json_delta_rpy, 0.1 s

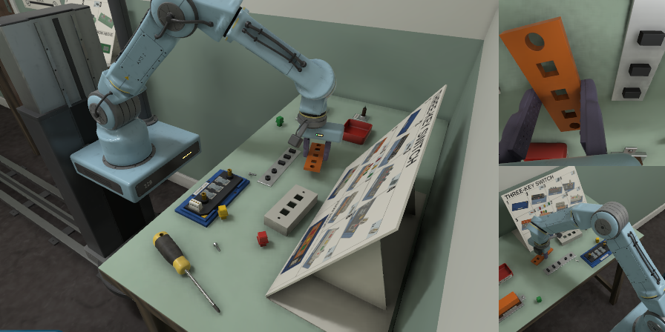R 614 148 40, 0 0 -100, -97 -23 0, 39. Camera 856 -500 513, -44 67 -61, 84 54 -2

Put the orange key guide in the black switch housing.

{"arm": {"position": {"x": -10.1, "y": -15.2, "z": 6.1}, "rotation": {"roll": -0.1, "pitch": 0.0, "yaw": -1.4}, "grip": 0.49}}
